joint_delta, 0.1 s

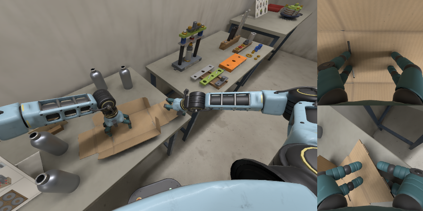R joints 70 67 -99 117 -138 41 11, 495 -213 22, 54 23 -81, -37 -80 -47, 26, tips 19 -22 109, 19 20 110, -19 23 110, -19 -23 109. L joints 87 29 -110 95 -94 69 -14, 456 93 16, 0 0 -100, 15 -99 0, 89, tips 19 54 131, 19 -51 131, -19 -52 131, -19 51 131. Torso joints 660. Base. Camera 121 -22 574, 59 -17 -79, -28 -96 0

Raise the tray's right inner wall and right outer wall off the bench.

R536493508430784486351502t500501500i500501499m500499499r500500500 L488488489486490494500496t500496500i500501500m500507501r500498502 T499 B500500500
